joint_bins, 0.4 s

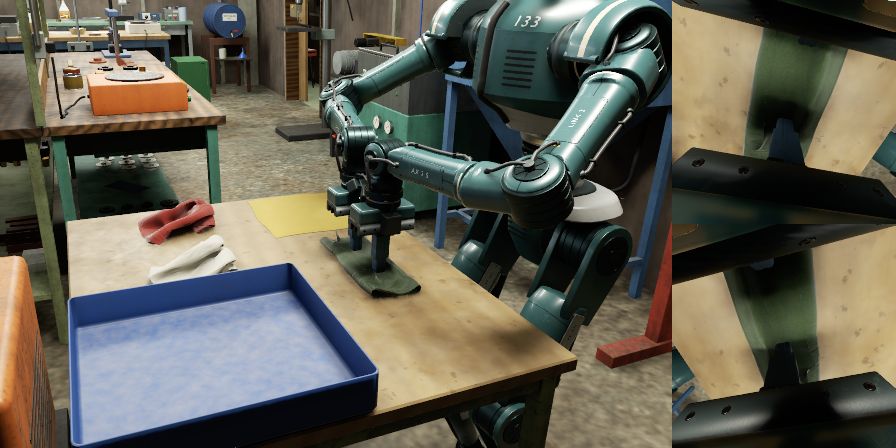R joints 57 26 -84 103 60 -88 -15, 382 -61 26, 0 0 -100, 100 1 0, 0. L joints 57 23 -84 102 58 -88 -13, 384 45 26, 2 0 -100, -100 0 -2, 0. Torso joints 434. Base. Camera 873 958 518, -37 -85 -37, -92 40 2

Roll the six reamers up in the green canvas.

131 129 130 134 131 123 131 0 131 129 131 133 133 123 130 0 128 128 128 128
